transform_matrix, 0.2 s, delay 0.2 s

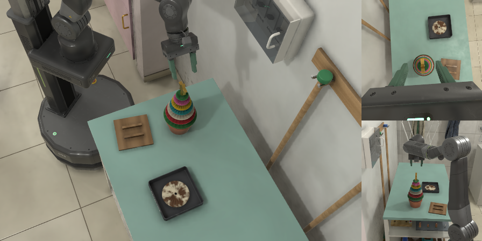R 612 -130 368, 35 -29 -89, -65 -76 0, 62. Base. Camera 887 -887 1454, -17 47 -87, 91 42 5
matrix: 0.679 -0.647 0.346 0.612 -0.578 -0.762 -0.291 -0.130 0.452 -0.002 -0.892 0.368; gripper: 0.062
base: 0.000 0.000 0.000

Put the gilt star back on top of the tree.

matrix: 0.680 -0.647 0.344 0.613 -0.577 -0.762 -0.293 -0.130 0.452 0.000 -0.892 0.385
